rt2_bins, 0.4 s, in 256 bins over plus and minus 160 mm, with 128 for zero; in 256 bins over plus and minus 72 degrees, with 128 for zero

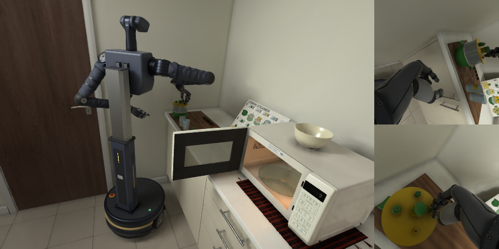R 448 -248 162, 0 0 -100, 81 -58 0, 4, tips 15 38 124, 24 55 125, 6 59 125, -9 40 63, -21 39 56. L 240 8 61, -1 -98 -18, -84 -9 53, 10, tips 15 -30 124, 15 -64 125, 6 -44 74, -10 -40 66, -22 -39 59. Base. Camera -1109 -837 701, 86 30 -41, 36 -93 6

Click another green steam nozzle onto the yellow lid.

0 127 127 120 128 128 128 255 129 131 128 128 127 128 128 126 127 127 128 126 128 129 126 128 128 128 128 128 128 230 128 128 128 128 128 128 128 128 128 128 128 128 128 128 128 128 128 128
